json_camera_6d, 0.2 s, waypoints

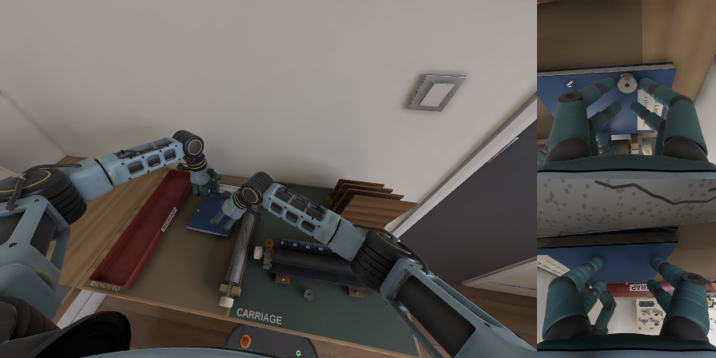R -154 118 625, -57 43 70, -26 71 -65, 60, tips 19 -38 131, 19 38 131, -19 38 131, -19 -38 131. L -218 49 697, 8 69 72, 28 -71 65, 30, tips 18 24 131, 19 -22 131, -19 -15 128, -19 14 128. Base. Camera 585, 0 -68 -74
{"right": {"position": [-0.154, 0.118, 0.625], "rotation": [0.778, 0.556, 0.291, -0.264, 0.710, -0.652], "gripper": 0.060, "thumb": [0.019, -0.038, 0.131], "index": [0.019, 0.038, 0.131], "middle": [-0.019, 0.038, 0.131], "ring": [-0.019, -0.038, 0.131]}, "left": {"position": [-0.218, 0.049, 0.697], "rotation": [-0.958, -0.149, 0.246, 0.277, -0.707, 0.651], "gripper": 0.030, "thumb": [0.018, 0.024, 0.131], "index": [0.019, -0.022, 0.131], "middle": [-0.019, -0.015, 0.128], "ring": [-0.019, 0.014, 0.128]}, "base": [0.000, 0.000, 0.000]}

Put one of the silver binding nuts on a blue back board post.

{"right": {"position": [-0.153, 0.123, 0.631], "rotation": [0.779, 0.558, 0.287, -0.265, 0.707, -0.656], "gripper": 0.065, "thumb": [0.020, -0.041, 0.131], "index": [0.019, 0.041, 0.131], "middle": [-0.019, 0.038, 0.131], "ring": [-0.019, -0.038, 0.131]}, "left": {"position": [-0.218, 0.048, 0.700], "rotation": [-0.980, -0.080, 0.184, 0.184, -0.722, 0.667], "gripper": 0.030, "thumb": [0.018, 0.024, 0.130], "index": [0.019, -0.023, 0.131], "middle": [-0.019, -0.022, 0.130], "ring": [-0.019, 0.022, 0.131]}, "base": [0.000, 0.000, 0.000]}
